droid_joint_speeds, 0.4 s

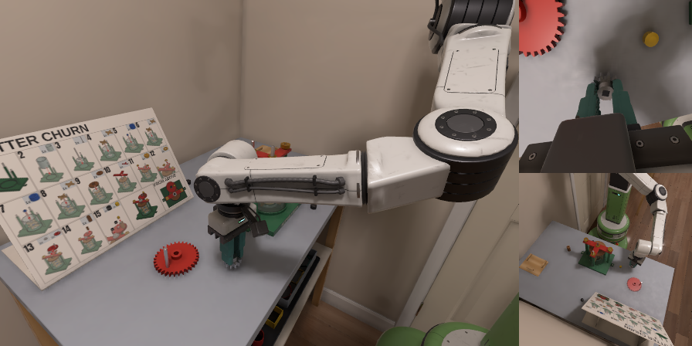R joints -100 65 102 82 -66 -76 22, 620 376 39, 0 0 -100, -16 -99 0, 21. Torso joints 580. Base. Camera 359 724 472, 45 -76 -46, -84 -53 6

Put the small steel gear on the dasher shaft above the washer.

[-0.09, 0.27, -0.01, 0.65, -0.15, -0.22, -0.07, 1.00, -0.001, 0.000, 0.000, 0.000]
